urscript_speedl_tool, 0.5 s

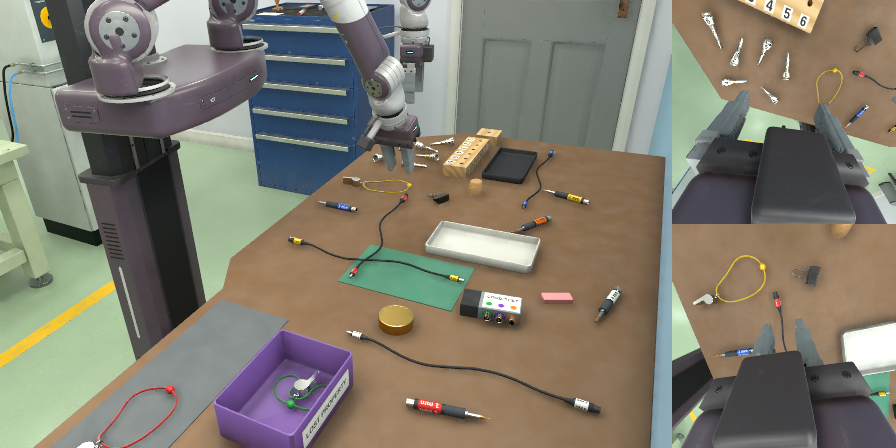R 118 466 1119, 19 93 32, 86 0 -50, 32. L 175 378 1371, 0 100 0, -32 0 -95, 94. Base. Camera 577, -2 48 88, 100 5 0

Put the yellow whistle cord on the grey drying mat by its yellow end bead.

speedl(in_tool([0.147, -0.037, 0.163, 0.00, 0.14, -0.01]), a=5) # right
rq_move(169) # right
speedl(in_tool([0.000, 0.000, 0.000, 0.00, 0.00, 0.00]), a=5) # left
rq_move(0) # left
set_base([0.000, 0.000, 0.000])
